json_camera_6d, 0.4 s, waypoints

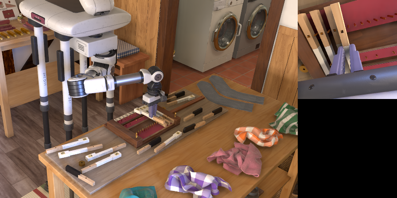R 18 77 1805, -6 87 49, -70 31 -64, 11. Base. Camera 1043, 7 -86 -50
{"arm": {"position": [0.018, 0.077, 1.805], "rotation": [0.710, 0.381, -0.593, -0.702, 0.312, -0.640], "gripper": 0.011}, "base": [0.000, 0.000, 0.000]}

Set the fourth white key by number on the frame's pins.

{"arm": {"position": [0.018, 0.086, 1.810], "rotation": [0.710, 0.387, -0.588, -0.701, 0.315, -0.640], "gripper": 0.007}, "base": [0.000, 0.000, 0.000]}
